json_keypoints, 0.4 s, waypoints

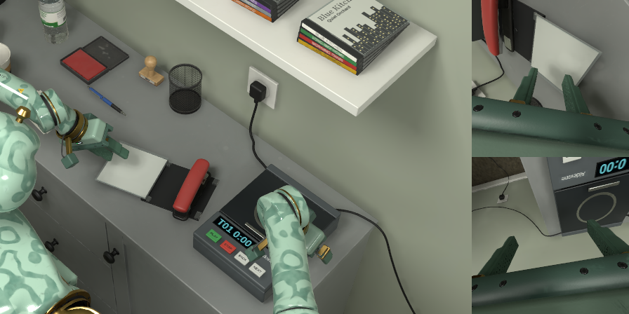R 563 -327 981, 43 0 -90, 0 100 0, 110. L 514 156 874, 49 -38 -79, -30 78 -55, 40. Camera -191 -728 2258, 50 38 -78, 66 -75 5
{"right": {"points": [511.1, -327.0, 1088.9, 563.0, -391.7, 980.6, 562.5, -262.2, 980.4]}, "left": {"points": [456.2, 201.3, 968.8, 505.5, 179.4, 857.5, 523.3, 132.8, 890.7]}}

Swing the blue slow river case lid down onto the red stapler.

{"right": {"points": [511.9, -327.6, 1088.9, 562.8, -392.5, 980.2, 562.9, -262.5, 980.3]}, "left": {"points": [428.5, 243.1, 937.0, 491.1, 212.5, 834.8, 506.2, 170.0, 874.3]}}
